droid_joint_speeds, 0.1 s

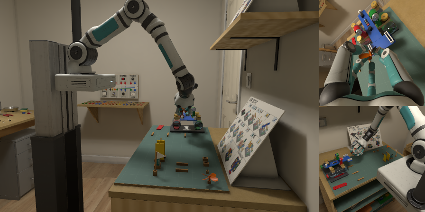R joints 7 49 101 60 59 36, 583 124 1032, -2 75 -66, 0 -66 -75, 41, tips 0 -29 147, 16 -5 149, 17 23 146, -17 23 146, -16 -6 150. Torso joints 861. Base. Camera 600 -1149 1245, -12 98 -15, 99 12 1

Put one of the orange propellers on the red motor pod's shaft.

[-0.26, 0.23, 0.11, 0.76, 0.14, -0.48, 0.74, 0.000, 0.000, 0.000, 0.000, 0.000, 0.000, 0.000, 0.000, 0.000, 0.000, 0.000, 0.000, 0.000, 0.000, 0.000, 0.000, 0.000, 0.000, 0.00]
